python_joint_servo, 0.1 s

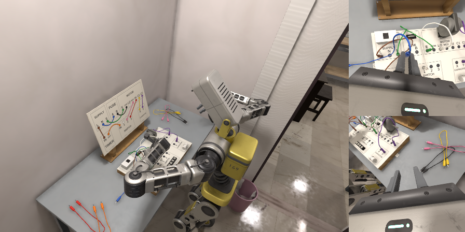R joints 103 121 -107 117 124 -60 -65, 308 -400 1017, 49 57 -66, 76 -65 1, 36. L joints 95 54 -107 138 48 -69 76, 397 136 987, 53 -17 -83, -32 -95 -2, 10. Torso joints 452. Base. Camera -45 828 1960, 31 -71 -63, -86 -49 12
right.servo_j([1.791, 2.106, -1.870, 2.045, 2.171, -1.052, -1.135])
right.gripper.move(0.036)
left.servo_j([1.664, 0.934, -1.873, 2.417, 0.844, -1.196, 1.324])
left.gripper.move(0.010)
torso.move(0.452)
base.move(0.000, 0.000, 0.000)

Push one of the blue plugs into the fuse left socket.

right.servo_j([1.791, 2.106, -1.869, 2.046, 2.172, -1.053, -1.135])
left.servo_j([1.545, 0.795, -1.896, 2.373, 0.630, -1.279, 1.559])
left.gripper.move(0.000)
